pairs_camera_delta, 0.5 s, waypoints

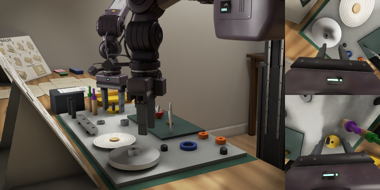R -103 45 1209, 3 97 22, -82 -10 57, 63. L 10 73 788, 3 97 22, 35 -22 91, 41. Base. Camera 342, -3 -97 -23

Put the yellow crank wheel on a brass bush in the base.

R: position x=+0 y=+2 z=+0 rotation rx=-0.1 ry=+0.0 rz=+0.0 grip=-28 | L: position x=+0 y=+0 z=-1 rotation rx=+0.1 ry=-0.3 rz=+0.1 | base forward=+0 left=+0 turn_left=+0.0
